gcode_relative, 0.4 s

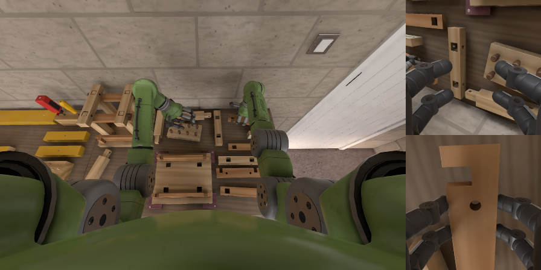R 596 -231 59, 3 2 -100, 98 -18 3, 43, tips 19 -30 146, 18 29 146, -18 30 146, -18 -30 146. L 476 75 211, 0 -50 -86, -1 86 -50, 44, tips 18 30 146, 18 -30 146, -18 -30 147, -18 30 146. Base. Head 0 63. Camera 97 -1 826, 45 0 -89, 0 -100 0

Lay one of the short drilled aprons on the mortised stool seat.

T1 G91 G1 X-34.7 Y62.8 Z30.4 A6.6 B-11.7 C17.8 S28.9
T2 G91 G1 X25.5 Y29.5 Z9.0 A0.2 B0.2 C-0.2 S27.0
T2 M100 (thumb) 0.0 -6.6 -1.8
T2 M100 (index) 0.0 9.8 -2.6
T2 M100 (middle) 0.0 9.8 -2.6
T2 M100 (ring) 0.0 -9.7 -2.6
